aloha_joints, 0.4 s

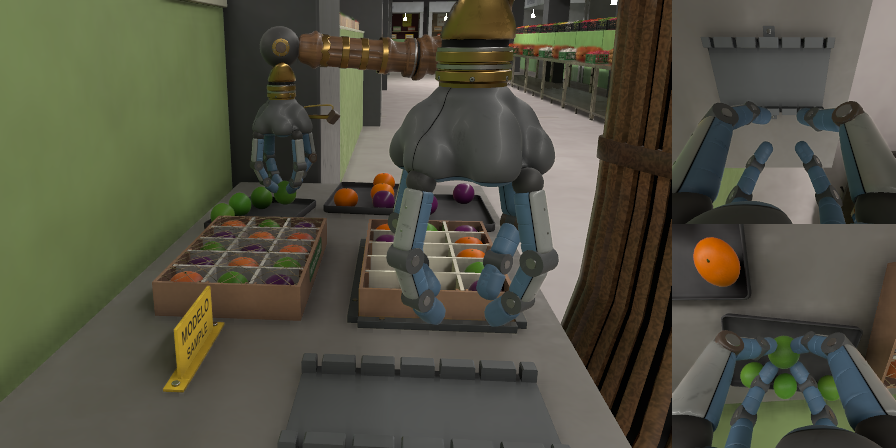R joints 12 12 -3 83 1 -95 -27, 625 -331 898, -1 0 -100, 95 31 -1, 33, tips 0 -27 178, 26 0 178, 0 26 178, -26 0 178. L joints 66 72 -116 81 74 -63 47, 640 504 980, 0 0 -100, -92 -40 0, 55, tips 0 37 179, 37 0 179, 0 -37 178, -37 0 179. Torso joints 638. Camera 891 965 1195, -27 -92 -28, -96 28 0
[1.146, 1.262, -2.018, 1.419, 1.298, -1.102, 0.819, 0.28, 0.000, 0.037, 0.179, 0.037, 0.000, 0.179, 0.000, -0.037, 0.178, -0.037, 0.000, 0.179, 0.210, 0.213, -0.055, 1.448, 0.009, -1.662, -0.471, 0.17, 0.000, -0.027, 0.178, 0.026, 0.000, 0.178, 0.000, 0.026, 0.178, -0.026, 0.000, 0.178, 0.638]

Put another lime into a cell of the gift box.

[1.147, 1.262, -2.018, 1.419, 1.298, -1.101, 0.819, 0.28, 0.000, 0.038, 0.179, 0.037, 0.000, 0.179, 0.000, -0.037, 0.178, -0.037, 0.000, 0.179, 0.199, 0.206, -0.059, 1.511, 0.010, -1.718, -0.456, 0.10, 0.000, -0.021, 0.175, 0.016, 0.000, 0.174, 0.001, 0.017, 0.174, -0.017, 0.000, 0.174, 0.638]
